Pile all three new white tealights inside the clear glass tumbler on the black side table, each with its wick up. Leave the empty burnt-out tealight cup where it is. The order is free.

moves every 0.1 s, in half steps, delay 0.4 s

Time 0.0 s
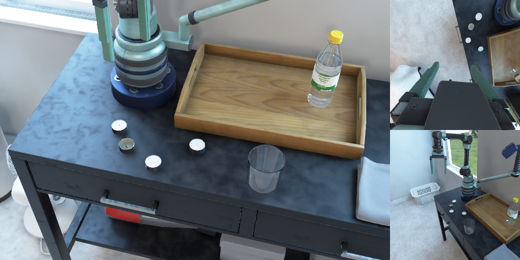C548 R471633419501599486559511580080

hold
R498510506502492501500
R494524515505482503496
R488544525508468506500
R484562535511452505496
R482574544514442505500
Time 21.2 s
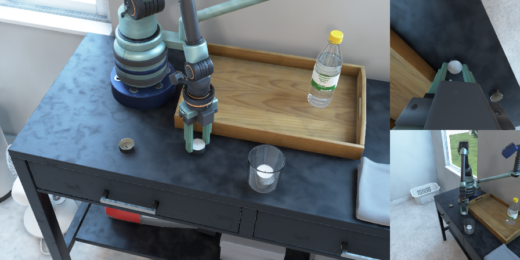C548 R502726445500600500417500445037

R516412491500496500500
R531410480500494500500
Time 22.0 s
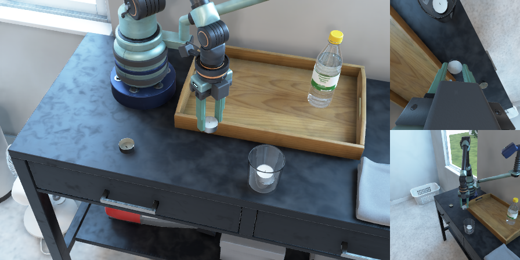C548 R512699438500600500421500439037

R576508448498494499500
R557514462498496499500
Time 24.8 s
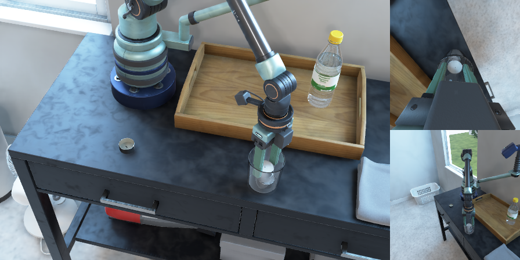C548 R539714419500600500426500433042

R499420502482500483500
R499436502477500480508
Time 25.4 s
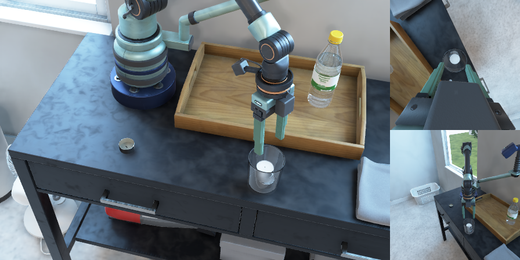C548 R539693419508599492426500433054

R499456502477500480500
R499462502479500481500
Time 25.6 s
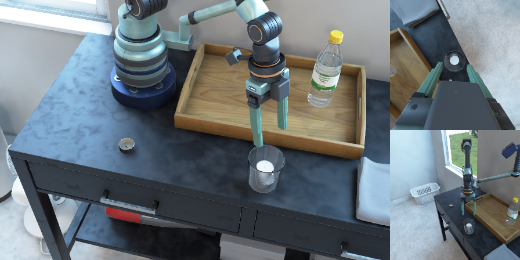C548 R539687419516597482426500433062

R500470500484500484500
R500480500490500490500
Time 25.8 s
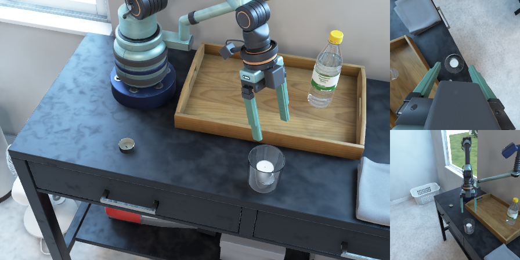C548 R539682419525593473426500433071

hold
R500498500
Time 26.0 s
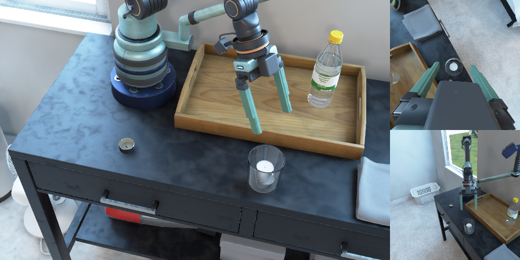C548 R539677419532588465426500433078

hold
hold
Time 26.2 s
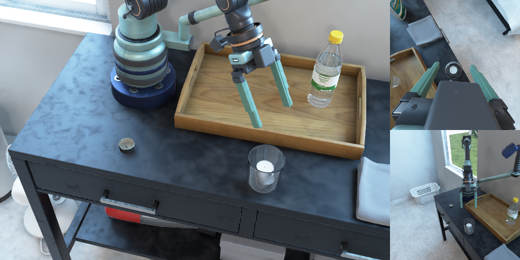C548 R539673419538582458426500433078

hold
hold
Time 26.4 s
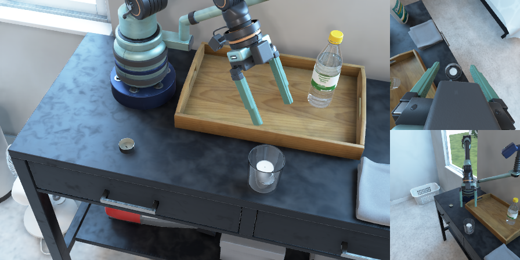C548 R539672419539581457426500433078

hold
hold
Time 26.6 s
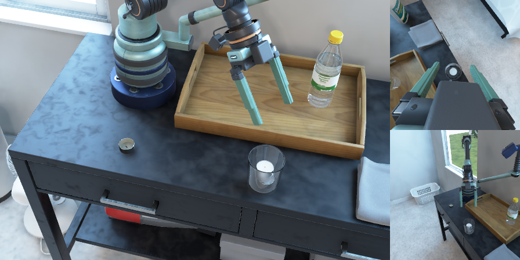C548 R539672419539581457426500433078

hold
hold
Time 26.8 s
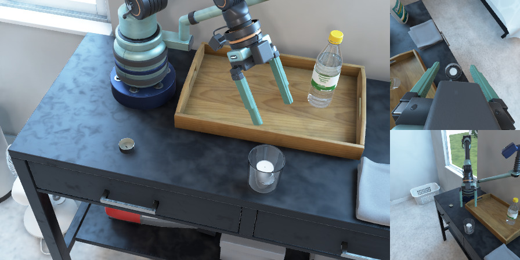C548 R539672419539581457426500433078

hold
hold
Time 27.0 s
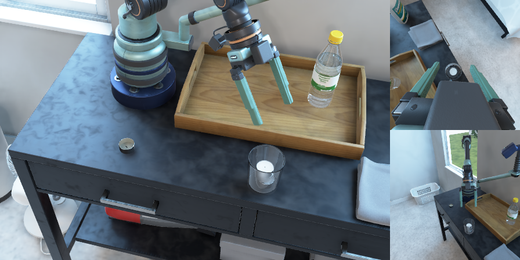C548 R539672419539582457426500433078

hold
hold
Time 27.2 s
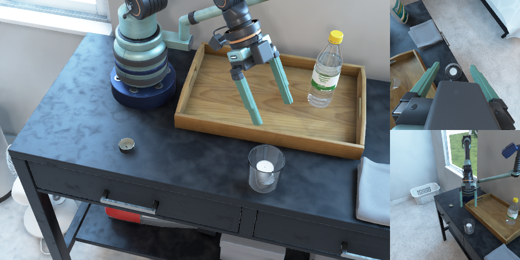C548 R539672419539582457426500433078

done
